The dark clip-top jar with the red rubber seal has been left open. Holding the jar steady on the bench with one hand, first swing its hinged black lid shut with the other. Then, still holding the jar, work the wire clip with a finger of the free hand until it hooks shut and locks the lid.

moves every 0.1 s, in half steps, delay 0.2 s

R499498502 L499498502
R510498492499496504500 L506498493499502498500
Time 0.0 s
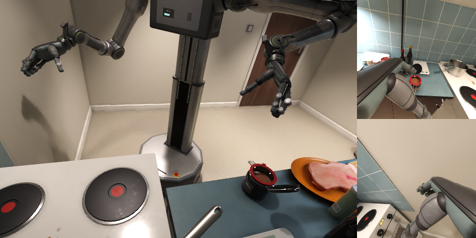C534 R362584440523556420403504475114t518487647i525624648m505625649r485625645l467623622e403587564 L579568386441573465451502587114t518513647i525376648m505376649r485375645l467377622e670497456

R527496476497488510500 L516498479495504495500
R547496457495478517500 L532498459492508492500
R564494441494470523500 L543500439489510489500
R572494433495466528500 L553502427487510486500
R577494430494464529500 L557502420487510486500
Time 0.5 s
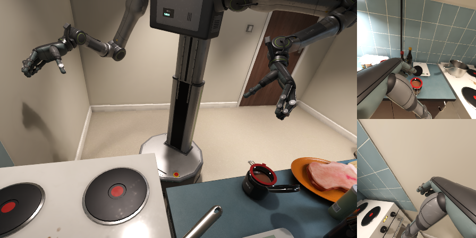C534 R367583435526556422406498467114t518487647i525624648m505625649r485625645l467623622e405589561 L582568382443574465454506589114t518513647i525376648m505376649r485375645l467377622e669492454

R577492430492462529500 L561500421487510486500
R577492430492462529500 L561498421489510487500
R575492431492462529500 L558496423491508487500
R572492433492462529500 L557496426492508490500
R566494441493466527500 L553496436492506492500
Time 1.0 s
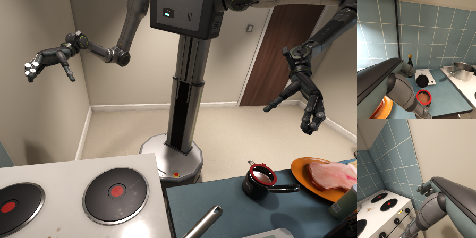C534 R384582420534559427421477444114t518487647i525624648m505625649r485625645l467623622e416593548 L595569364447577463463518591114t518513647i525376648m505375649r485375645l467377622e665479446

R554494453494472521500 L543494449493504494500
R537496471496482514500 L529494469
R518496486498490508500
L504494499498500499500
hold
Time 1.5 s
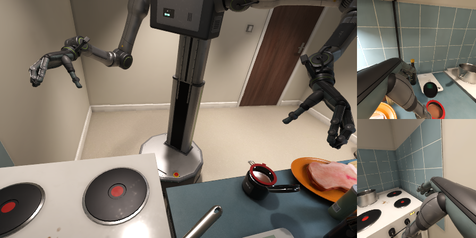C534 R397582409539563432439462430114t518487647i525624648m505625649r485625645l467623622e422593536 L604570351449578463468523592114t518513647i525376648m505375649r485375645l467377622e665480446

hold
hold
L503496505
hold
R498496506
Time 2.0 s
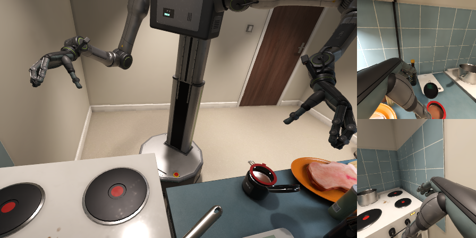C534 R397582408539563432440461430114t518487647i525624648m505625649r485625645l467623622e422593535 L604569351449578462468524592114t518513647i525376648m505375649r485375645l467377622e665481446

hold
hold
hold
hold
Rt501500500i500501500
Rt524515503i501508497m500505500r500501500
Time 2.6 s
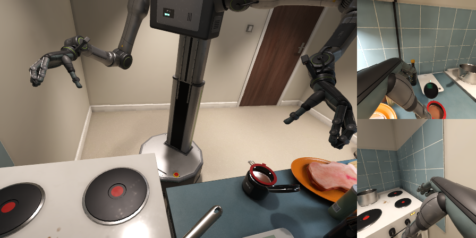C534 R397581409539563432440461430114t518487647i525624648m505625649r485625645l467623622e422593536 L605569351449578462468524592114t518513647i525376648m505375649r485375645l467377622e665481446

Rt559549494i503526486m500517497r499511497l499503498
Rt568583472i505535478m500534491r498520493l494510493
Rt538602449i506539468m500543481r495536480l489519485
Rt494587449i504524478m501536477l488520482
Rt475552469i502512487r497517487l492512488
Rt479521490i501505494m500509490r498511490l496505494
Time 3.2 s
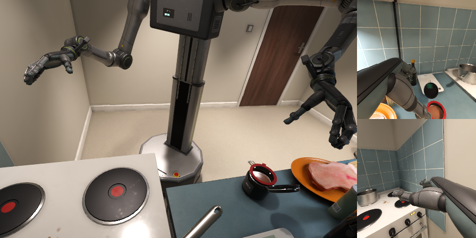C534 R397581409539563432440461430083t588552632i529651634m505653643r484642640l463627620e422593536 L605569351449578462468524592114t518513647i525376648m505375649r485375645l467377622e665481446

Rt488507497m500504496r499508491l498501498
R501500502t498502499l498504494
R501506502t497502500r500500499e501506496 L501502504e501512502
R499516504t499501500i500504495r500499500l499505494e501516496 L501514504e501524502
R499530504r500499501e499532498 L501528504e501538502
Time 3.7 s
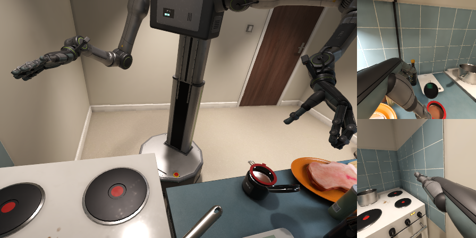C534 R397581409539563432440461430035t569622589i532668619m505683621r479670619l453641608e422593536 L605569351449578462468524592114t518513647i525376648m505375649r485375645l467377622e665481446

R499542504t501500499r500505494e499544498 L499540504e503552503
R499554502i500502497e503550497 L499552504e508574510
R499562502t498501500e504554499 L499560504e512594518
R499560502e502552499 L501558504e508586515
R499554504r500499500e502552499 L501552504e504570507
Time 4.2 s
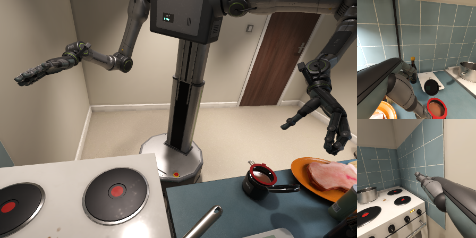C534 R397589409539563432440461430035t568623588i531670617m505683621r480669621l453644604e422600536 L605576351449578462468524592114t518513647i525376648m505375649r485375645l467377622e666489447

R499548504t501500500e499550496 L501544504e499550498
R499548504r500499500e499550496 L499546504e500552500
R499550502r499506492e501552496 L499548504e500556500
R499548502e499552496 L499548504e500554500
R499550502t498501500e499552496 L501548504e500554500
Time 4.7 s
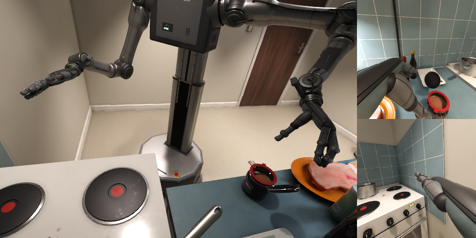C534 R397601409539563432440461430034t568623588i531668619m505683621r480665625l453644604e422611536 L605588351449578462468524592114t518513647i525376648m505375649r485375645l467377622e667503448

R499550504e499552498 L501548504e500554500
R499552504e501552498 L501548504e500556500
R499550504t501499500e501552498 L501548504e500556500
R499548502e499552496 L501546502e499552498
R499552502t499500500e501552496 L501550502e502558501
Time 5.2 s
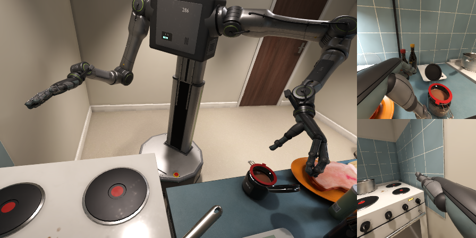C534 R397611409539563432440461430034t567624588i531668619m505683621r479669621l453644604e422622536 L605599351449578462468524592114t518513647i525376648m505375649r485375645l467377622e667515448

R499550502t499500500e499552496 L499548502e499552498
R499552502e501554498 L499550504e500556500
R499548504e499554496 L499546504e497546495
R499542504e495552495 L501538504e491526487
R499530504e495540495 L501526504e490512485
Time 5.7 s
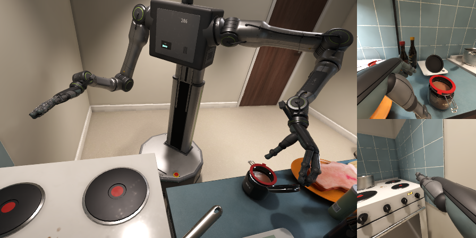C534 R397623409539563432440461430034t566623588i531668619m505683621r479669621l453644604e422634536 L605611351449578462468524592114t518513647i525376648m505375649r485375645l467377622e667526448

Rl500499500 Le492504490
hold
hold
Rl499505494
hold
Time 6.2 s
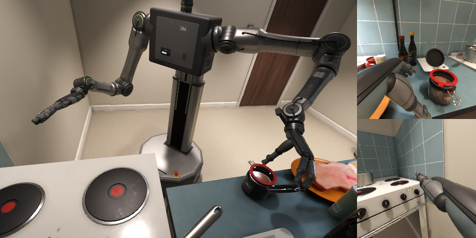C534 R397629409539563432440461430034t566623588i531668619m505683621r479669621l453641607e422641535 L604617351449578462468524592114t518513647i525376648m505375649r485375645l467377622e665529446

hold
R508500494499496502500 L483506495503502503500t500499500i500501500m500501500r500501500l500501501
R516498488498492506500l500499500 L463514490507506506500t500496501i500505501m500505500r500505500l500503502
R522496481497488510500 L448520486508510508500t500492501i500507501m500508500r500508500l500506503
R528496474498484514500l500499500 L445520483506510508500t500492501i500506500m500505500r500505500l500507503
